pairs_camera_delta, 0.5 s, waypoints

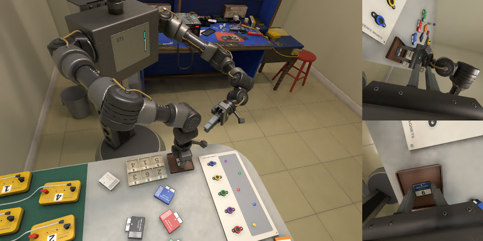R -2 183 899, -9 67 74, 28 73 -63, 42. L 112 33 848, -70 66 -28, -13 -51 -85, 16. Camera 801, 9 -67 -74

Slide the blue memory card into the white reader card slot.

R: position x=+10 y=-37 z=-35 rotation rx=+0.8 ry=+9.1 rz=+11.7 grip=-9 | L: position x=+0 y=+0 z=+0
